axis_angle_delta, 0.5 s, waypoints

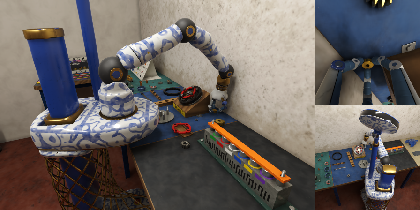R 561 278 18, -8 22 -97, -86 48 18, 24, tips 0 -19 146, 17 10 146, -18 10 146. Base. Camera 225 -709 509, 0 91 -41, 100 -2 -4

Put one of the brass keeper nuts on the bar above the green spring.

position: 0.4 -4.2 0.3; rotation: -0.03 -0.98 -0.17 0.4; gripper: 0.9; thumb: 0.0 0.4 -0.1; index: -0.7 -0.3 -0.3; middle: 0.7 -0.3 -0.3
base: 0.0 0.0 0.0
